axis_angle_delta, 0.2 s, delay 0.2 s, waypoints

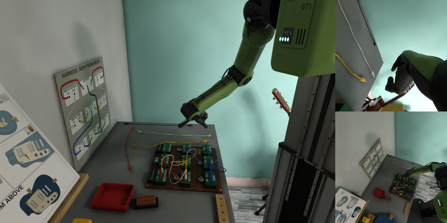R 65 -489 909, -67 2 -74, -26 -94 20, 10, tips 17 29 106, 18 65 108, 6 44 74, -10 40 67. Base. Camera 614 413 1412, -32 -87 -38, -94 35 -2

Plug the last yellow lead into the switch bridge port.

position: 0.0 0.1 -3.2; rotation: -0.21 0.98 0.00 0.3; gripper: 1.0; thumb: 0.0 0.0 0.0; index: 0.0 0.1 -0.1; middle: 0.0 0.0 -0.1; ring: 0.0 0.0 0.0
base: 0.0 0.0 0.0
